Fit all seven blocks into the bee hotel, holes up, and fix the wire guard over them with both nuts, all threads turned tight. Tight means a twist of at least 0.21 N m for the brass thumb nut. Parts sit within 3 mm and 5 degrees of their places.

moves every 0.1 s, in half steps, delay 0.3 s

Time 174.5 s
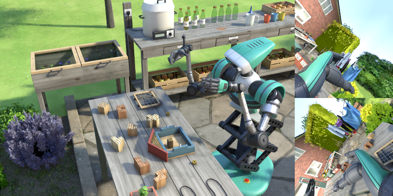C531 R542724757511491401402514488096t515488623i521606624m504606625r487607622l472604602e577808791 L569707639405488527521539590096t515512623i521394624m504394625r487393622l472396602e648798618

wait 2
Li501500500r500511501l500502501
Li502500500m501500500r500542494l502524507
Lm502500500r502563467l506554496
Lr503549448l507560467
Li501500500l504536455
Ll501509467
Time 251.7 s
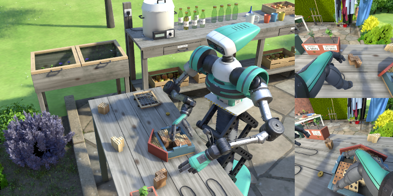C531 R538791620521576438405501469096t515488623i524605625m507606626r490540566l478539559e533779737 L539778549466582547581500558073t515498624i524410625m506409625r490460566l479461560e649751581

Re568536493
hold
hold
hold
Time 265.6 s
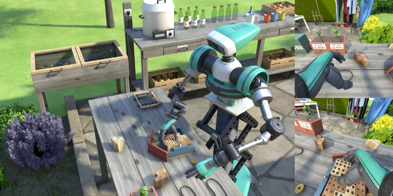C531 R519795614517587455405502468054t516511625i524580625m507580625r490543556l478542551e536780725 L546778539467582547581500558073t515498624i524410625m506409625r490460566l479461560e649750580

hold
hold
hold
R503500500
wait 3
R500500500t500508500i499496500m500497500
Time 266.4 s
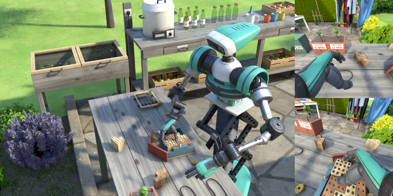C531 R520796614517587455405502468054t516511625i524580625m507581625r490543556l478542551e536780725 L546778539466582547581500558073t515498624i524410625m506409625r490460566l479461560e649750581

Rt500499500i500499500m500499500
Ri500501500m500501500
Rt500499500i500502500m500502500
Rt500498500i500502500m500502500
Rt500497500i500503500m500503500
Rt499491500i500508500m500508500r500498503l500499503
Rr500497504
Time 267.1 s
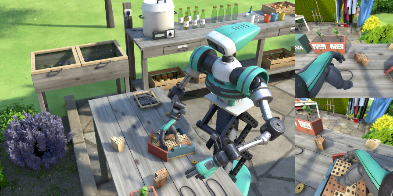C531 R520796614517587455405502468058t516509625i524582625m507582625r490543556l478542551e536780725 L546778539466582547581500558073t515498624i524410625m506409625r490460566l479461560e649750580

Rt499493499i500505500r500498507l501498506
Rt500499500l500499503
R500496500t500502500r500500504
R500492500l500500502e491494498
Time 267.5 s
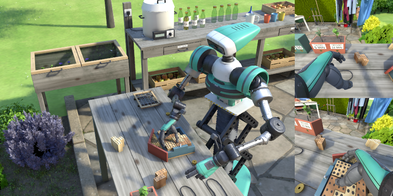C531 R520796614517587455405502468074t515501625i524590625m507590625r490541559l478541553e536780725 L546778539466582547581500558073t515498624i524410625m506409625r490460566l479461560e649750580

R500484500r500500502
R499478501
R501478501l501500502
R501488501501500499500
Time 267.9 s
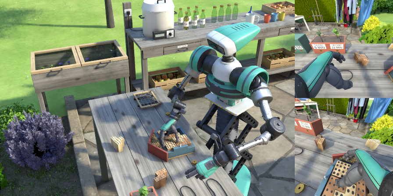C531 R520795614517588455405502468074t515502625i524591626m507590625r490540565l478540557e535779725 L546778539466582547581500558073t515498624i524410625m506409625r490460566l479461560e649750580

hold
hold
hold
R500462500
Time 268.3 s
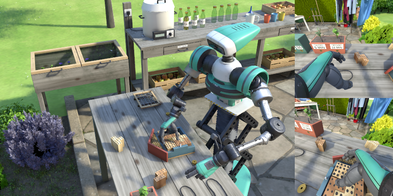C531 R520791614518588455405503468073t515502625i524591626m507590625r490540566l479540559e535779724 L546778539466582547581500558073t515498624i524410625m506409625r490460566l479461560e649750580

R500424500
R500402500
R501412501
R501444501
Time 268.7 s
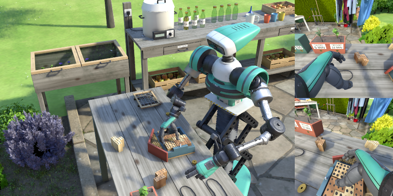C531 R520787614518587455405503468073t515502625i524591626m507590625r490540566l479540559e533777722 L546778539467582547581500558073t515498624i524410625m506409625r490460566l479461560e649750580

R500480500e490488494
R500498500
hold
hold
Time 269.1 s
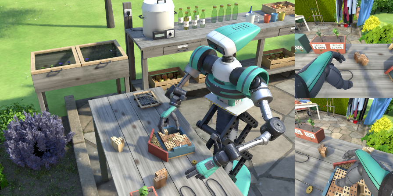C531 R520772614518588455405503469073t515502625i524591626m507590625r490540566l479540559e531773717 L546778539466582547581500558073t515498624i524410625m506409625r490460566l479461560e649750580

R501502499501498501500
R504508490506488505500
R506516481513476509500e480476493
R506524476520466510500e467460489
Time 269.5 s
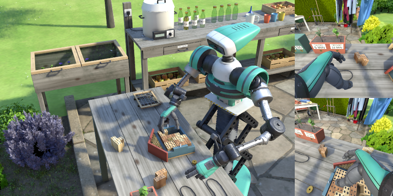C531 R520772614518588455405503468073t515502625i524591626m507590625r490540566l479540559e530773717 L546778539466582547581500558073t515498624i524410625m506409625r490460566l479461560e649750580

R500534476526458513500e460448488
R487540478529452515500e455438487
R468542485531450516500e453426490
R442536497532452515500e451414492
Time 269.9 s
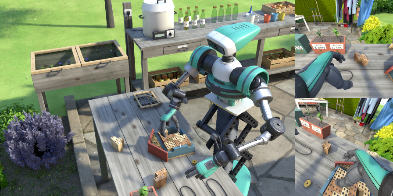C531 R521778610519594472415502448073t515502625i524591626m507591625r490540566l479540559e525766715 L546778539466582547581500558073t515498624i524410625m506409625r490460566l479461560e649750580

R415524508531458514500e454406494
R385510519526468513500e460402500
R356500527519484512500e468402503
R330486539510502509500e475408510
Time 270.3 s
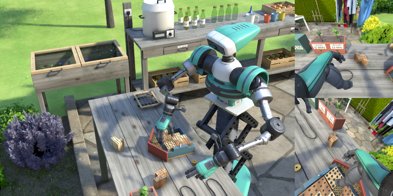C531 R510786610514599500436509424073t515502625i524591626m507591625r490540566l479540559e515749713 L546778539466582547581500558073t515498624i524410625m506409625r490460566l479461560e649750580

R319476551501520508500e480422514
R324466558493532507500e487434518
R341460560491534510500e492448515
R365454557489530512500e494456513
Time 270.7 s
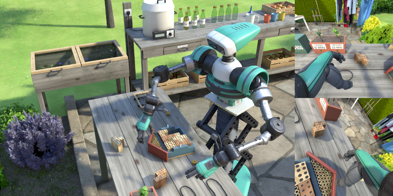C531 R476784618507599510436512424073t515502625i524591626m507591625r490540566l479540559e510730714 L546778539466582547581500558073t515498624i524410625m506409625r490460566l479461560e649750580

R395458549491524510500e497470513
R430468534493516507500e499478507
R466482518496508504500
R490494505
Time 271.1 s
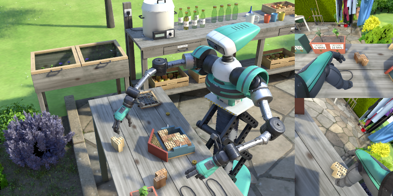C531 R447775630502600502421503439073t515502625i524591626m507591625r490540566l479540559e508721717 L546778539467582547581500558073t515498624i524410625m506409625r490460566l479461560e649750580

hold
hold
hold
hold
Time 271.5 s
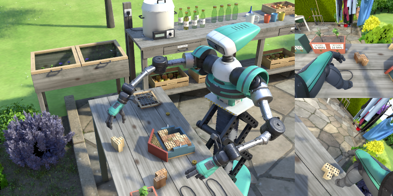C531 R442773632500600500419500442073t515502625i524591626m507591625r490540566l479540559e508719717 L546778539466582547581500558073t515498624i524410625m506409625r490460566l479461560e649750581

R500514500i500501500m500501500
R500532500
R500562500
R500582500
R501576501
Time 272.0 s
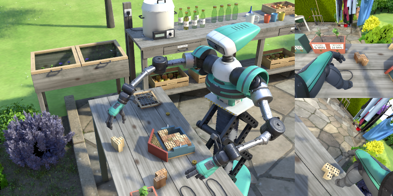C531 R442775632500600500419500441074t515502625i524591626m507591625r490540566l479540559e508721717 L546778539466582547581500558073t515498624i524410625m506409625r490460566l479461560e649750581

R500548500
R500520500
hold
hold
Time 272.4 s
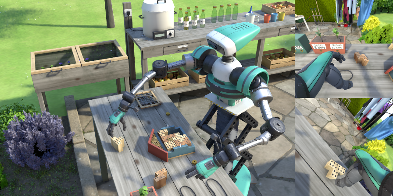C531 R443789632500600500419500441074t515502625i524591626m507591625r490540566l479540559e509727715 L546778539467582547581500558073t515498624i524410625m506409625r490460566l479461560e649750581

hold
R497510500
R496522499500502500500
R497536500
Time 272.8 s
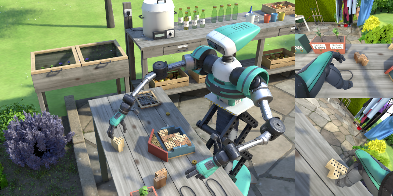C531 R443791632500600500419500441074t515502625i524591626m507591625r490540566l479540559e509728715 L546778539466582547581500558073t515498624i524410625m506409625r490460566l479461560e649750581

R497540500
R500536500
R501524499
R499512501
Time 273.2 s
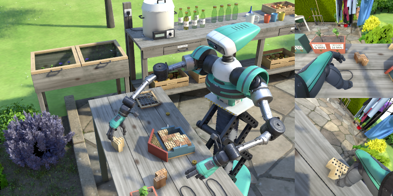C531 R442798632500600500418500442074t515502625i524591626m507591625r490540566l479540559e510731713 L546778539466582547581500558073t515498624i524410625m506409625r490460566l479461560e649750581

hold
R500498500
Re499492501
hold
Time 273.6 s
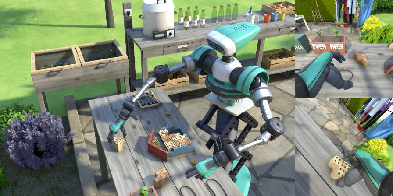C531 R442801632500600500418500442074t515502625i524591626m507591625r490540566l479540559e511733712 L546778539466582547581500558073t515498624i524410625m506409625r490460566l479461560e649750581

hold
hold
hold
hold
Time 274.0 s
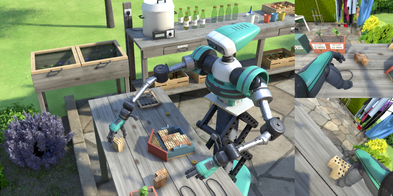C531 R442801632500600500418500442074t515502625i524591626m507591625r490540566l479540559e511732712 L546778539466582547581500558073t515498624i524410625m506409625r490460566l479461560e649750580

Rt500504500i500496500m499495500
hold
Rt500504500i500496500m500495500
Rt500504500i500496500m500495500
Rt500504500i500496500m500495500
Rt500504500i500496500m500495500
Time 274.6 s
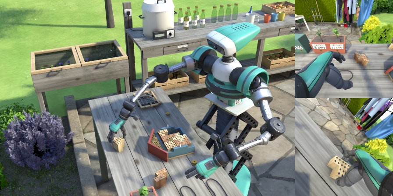C531 R442801632500600500418500442066t515506625i524587626m506586625r490540566l479540559e511732712 L546778539466582547581500558073t515498624i524410625m506409625r490460566l479461560e649750580

Rt500504500i500495500m500495500
Rt500499500i500495500m500499500
Ri500495500
Rt500503500i500499500m500498500
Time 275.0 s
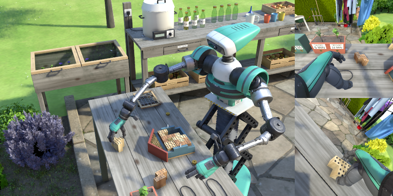C531 R442801632500600500418500442057t515509625i524582626m506581626r490540566l479540559e511732712 L546778539466582547581500558073t515498624i524410625m506409625r490460566l479461560e649750580

Rt500511500i499498500m500495499r500500498l500500499
Rt501516498i499496499m500493498r500500497l500500497
Rt501516498i499494499r500500497
Ri500492499m500491498r500500497l501500498
Rr500500497l501501498
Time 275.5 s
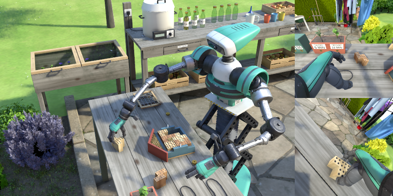C531 R442801632500600500418500442055t515510625i524580626m506580625r490540565l479540559e511732712 L546778539466582547581500558073t515498624i524410625m506409625r490460566l479461560e649750580

Rt500515499r500500497l501501498
Rr500500497l500500498
R501494501l500500498
R503484500m500492499r500501497l500500498
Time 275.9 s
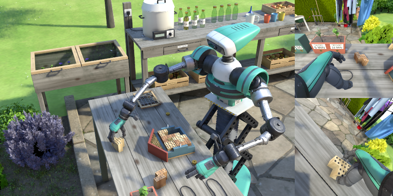C531 R442801632500600500418500442054t516511624i524580625m506580625r490540560l479540555e511732712 L546778539467582547581500558073t515498624i524410625m506409625r490460566l479461560e649750580

R507472501500492500500
R519462503500482500500l500501498
R530462508500472500500
R540466509499466499500r499501499
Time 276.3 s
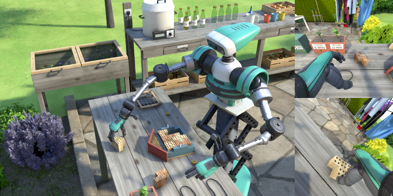C531 R442798632500600500420500441054t515511624i524580625m507580626r491541557l479540552e510731713 L546778539467582547581500558073t515498624i524410625m506409625r490460566l479461560e649750580

R543472509499462499500
R546476508500460500500
R546478508500458500500e492490536
R546478508501458499500
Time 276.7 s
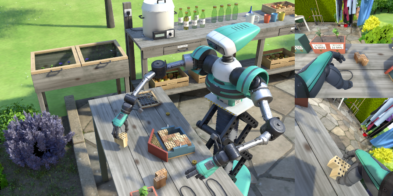C531 R450791633500600500435500424054t515511624i524580625m507580626r490542556l478541551e507728723 L546778539466582547581500558073t515498624i524410625m506409625r490460566l479461560e649750580

R546476508500460497500
R546476508500460497500
R544476507500460500500
R544478507500460500500
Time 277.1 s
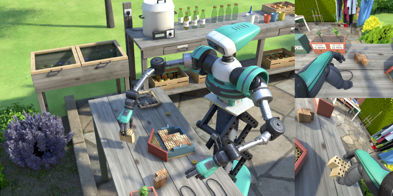C531 R459787634500600500460500408054t515511624i524580625m507580626r490542556l478541551e506727731 L546778539466582547581500558073t515498624i524410625m506409625r490460566l479461560e649750581

R546480508501460499500
R546480508501460499500
R544480507500460497500
R544482507499460499500
